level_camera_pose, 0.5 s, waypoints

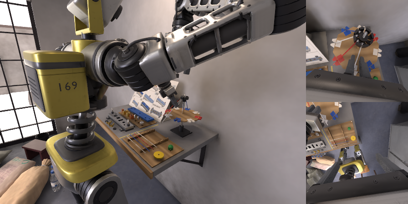R 77 59 548, -14 98 -11, 62 0 -79, 110. L 134 278 784, 51 85 14, 28 0 -96, 14. Base. Camera 454, 1 32 95, 100 -3 0
R519515387486598489562500421110 L533569446551585514528500404014 B500500500

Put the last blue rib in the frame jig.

R519515387485598490562501421110 L513569441549587504550475417014
